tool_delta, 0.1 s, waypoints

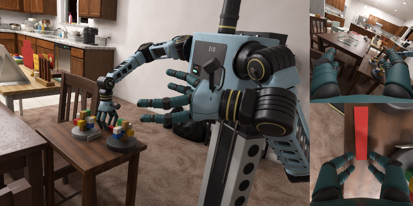R -192 482 1068, 10 99 -7, -57 0 -82, 34, tips 18 -25 131, 19 25 131, -19 25 131, -19 -24 131. L 25 125 471, -88 7 47, 42 -36 84, 112, tips 19 66 131, 19 -66 131, -19 -66 131, -19 66 131. Base. Camera 1251, 3 30 95, 99 -11 0

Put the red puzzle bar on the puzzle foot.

R500500500501500500501t500500500m500499499r500500500 L500500500500500500500 B500500500
